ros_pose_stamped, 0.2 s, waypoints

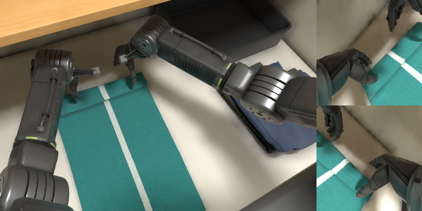R 609 -73 50, -18 7 -98, 98 10 -18, 81, tips 12 -9 104, 17 86 105, 3 89 105, -10 89 103, -23 84 88. L 608 78 49, -19 -5 -98, -96 23 17, 37, tips 13 -14 104, 18 -64 105, 3 -64 105, -11 -65 102, -23 -66 92. Base. Camera 130 184 737, 41 -35 -84, -49 -87 13
right_pose: {position: {x: 0.6092, y: -0.0733, z: 0.0499}, orientation: {x: -0.671, y: -0.735, z: 0.035, w: 0.093}}
right_gripper: {position: 0.0806}
right_thumb: {thumb_x: 0.0124, thumb_y: -0.0089, thumb_z: 0.1036}
right_index: {index_x: 0.0173, index_y: 0.0859, index_z: 0.1053}
right_middle: {middle_x: 0.0031, middle_y: 0.0888, middle_z: 0.1053}
right_ring: {ring_x: -0.0103, ring_y: 0.0893, ring_z: 0.1025}
right_little: {little_x: -0.0232, little_y: 0.0844, little_z: 0.0877}
left_pose: {position: {x: 0.6082, y: 0.0782, z: 0.0493}, orientation: {x: 0.619, y: -0.779, z: -0.039, w: 0.089}}
left_gripper: {position: 0.0369}
left_thumb: {thumb_x: 0.0126, thumb_y: -0.0145, thumb_z: 0.1044}
left_index: {index_x: 0.0176, index_y: -0.0638, index_z: 0.1053}
left_middle: {middle_x: 0.0034, middle_y: -0.0641, middle_z: 0.1052}
left_ring: {ring_x: -0.0105, ring_y: -0.0647, ring_z: 0.1025}
left_little: {little_x: -0.0229, little_y: -0.0658, little_z: 0.0920}
base: {forward: 0.0000, left: 0.0000, turn_left: 0.000}

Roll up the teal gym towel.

right_pose: {position: {x: 0.6082, y: -0.0731, z: 0.0450}, orientation: {x: -0.671, y: -0.735, z: 0.035, w: 0.093}}
right_gripper: {position: 0.0606}
right_thumb: {thumb_x: 0.0124, thumb_y: 0.0061, thumb_z: 0.1046}
right_index: {index_x: 0.0173, index_y: 0.0759, index_z: 0.1053}
right_middle: {middle_x: 0.0031, middle_y: 0.0768, middle_z: 0.1053}
right_ring: {ring_x: -0.0103, ring_y: 0.0783, ring_z: 0.1025}
right_little: {little_x: -0.0232, little_y: 0.0734, little_z: 0.0917}
left_pose: {position: {x: 0.6094, y: 0.0782, z: 0.0443}, orientation: {x: 0.619, y: -0.779, z: -0.038, w: 0.089}}
left_gripper: {position: 0.0370}
left_thumb: {thumb_x: 0.0126, thumb_y: -0.0143, thumb_z: 0.1044}
left_little: {little_x: -0.0229, little_y: -0.0660, little_z: 0.0920}
base: {forward: 0.0002, left: 0.0000, turn_left: 0.000}
